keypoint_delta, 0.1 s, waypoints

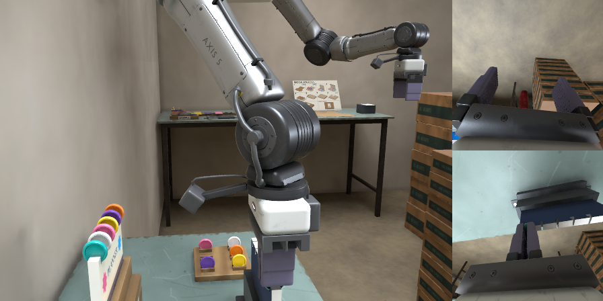R 59 245 434, 0 100 0, -11 0 99, 4. L 537 84 1172, 0 100 0, 9 0 100, 94. Base. Camera 387, 0 21 98, 100 1 0

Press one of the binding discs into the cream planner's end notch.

R499500500502500490501500510 L500500500 B500500500
